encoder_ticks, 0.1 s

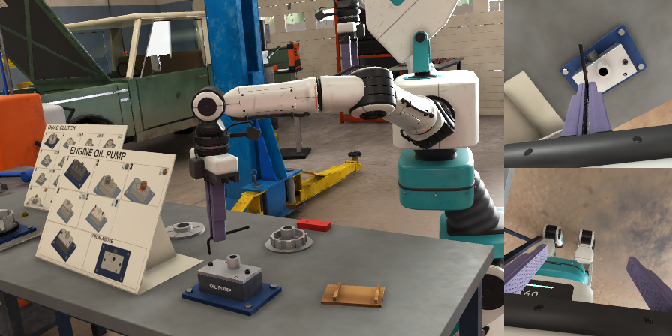R joints 157 31 -105 98 150 -104 68, 279 -121 342, 0 0 -100, 0 -100 0, 128. L joints -33 117 23 61 -63 87 31, 444 613 122, 6 0 -100, -73 68 -4, 4. Torso joints 283. Base. Camera 21 1529 493, 34 -91 -24, -94 -32 -10
3839,2397,859,3167,3751,865,2818,128,1671,3378,2313,2745,1326,3038,2402,4,283,0,0,2048

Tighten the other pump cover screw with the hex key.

3840,2397,859,3164,3752,863,2817,128,1708,3387,2272,2754,1328,3037,2662,0,282,0,0,2048
